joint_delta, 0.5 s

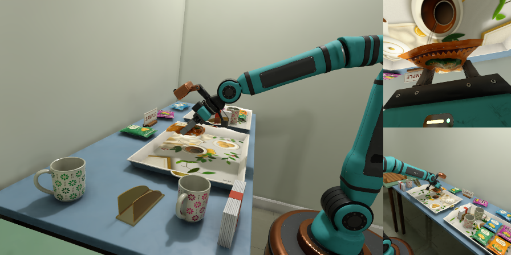R joints -5 -5 121 0 23 0, 714 59 83, 65 6 -76, -8 100 1, 60. Camera 506 887 366, 21 -93 -31, -96 -25 11

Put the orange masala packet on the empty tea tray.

R623398603619512326499
